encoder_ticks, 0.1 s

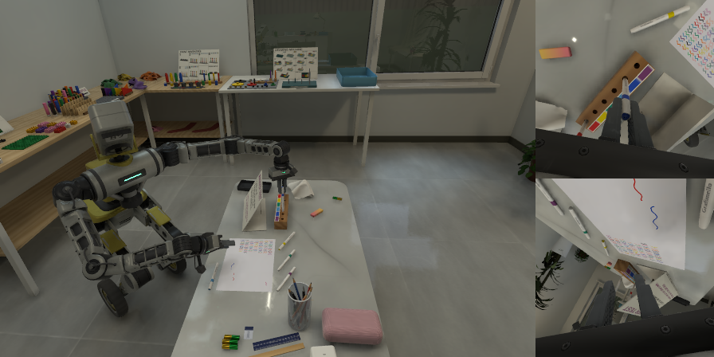R joints 52 12 -56 79 82 -51 97, 508 123 111, 14 86 -49, -77 -22 -60, 28. L joints 86 60 -74 62 82 -100 -27, 498 486 178, 0 0 -100, -47 -88 0, 10. Torso joints 38. Base. Camera 1241 -480 919, -57 66 -49, 77 63 -4
2635,2181,1409,2944,2976,1473,3154,28,3030,2734,1205,2759,2982,905,1745,10,38,0,0,2048

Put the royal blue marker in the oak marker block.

2635,2181,1409,2944,2976,1473,3154,28,3024,2731,1204,2754,2981,909,1742,0,38,0,0,2048
